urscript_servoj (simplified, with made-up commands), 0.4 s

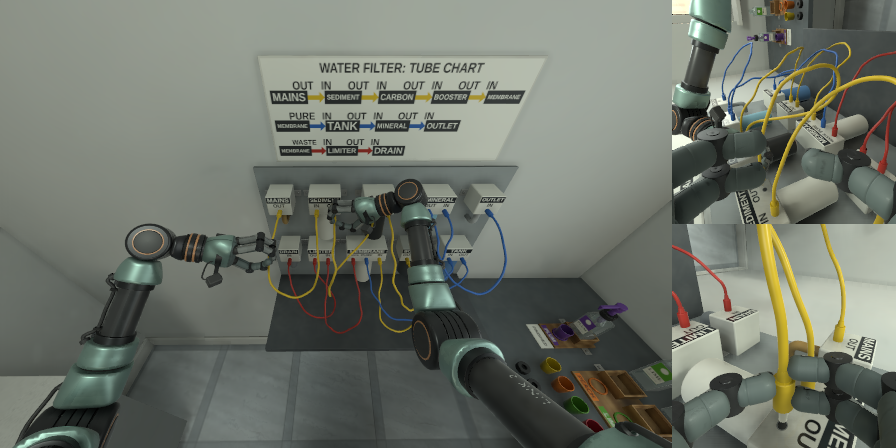R joints 43 -7 74 53 -92 -71, 647 12 429, 17 85 -49, -9 51 86, 6, tips 0 -13 130, 12 10 131, -12 11 131. L joints 16 32 113 93 -85 -57, 488 148 448, 19 -89 -42, 8 44 -89, 22, tips 0 20 130, 12 -19 131, -12 -19 130. Torso joints 891. Base. Head 0 41. Camera 139 1 861, 75 0 -66, 0 -100 0
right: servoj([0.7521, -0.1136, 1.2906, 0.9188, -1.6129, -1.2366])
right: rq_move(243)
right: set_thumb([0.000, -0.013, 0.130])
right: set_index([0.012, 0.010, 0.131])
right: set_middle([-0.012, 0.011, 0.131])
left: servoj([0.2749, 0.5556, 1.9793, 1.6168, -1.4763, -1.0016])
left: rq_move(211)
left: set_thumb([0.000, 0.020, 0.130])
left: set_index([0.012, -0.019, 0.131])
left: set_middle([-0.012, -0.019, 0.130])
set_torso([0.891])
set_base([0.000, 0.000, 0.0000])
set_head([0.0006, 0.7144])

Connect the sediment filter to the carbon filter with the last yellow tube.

right: servoj([0.7860, -0.1162, 1.2233, 0.9154, -1.5836, -1.2667])
right: rq_move(255)
right: set_thumb([0.000, 0.004, 0.118])
right: set_index([0.012, -0.003, 0.122])
right: set_middle([-0.012, -0.006, 0.121])
left: servoj([0.2745, 0.5565, 1.9801, 1.6177, -1.4756, -1.0015])
set_base([0.000, 0.000, 0.0004])
set_head([0.0012, 0.7164])
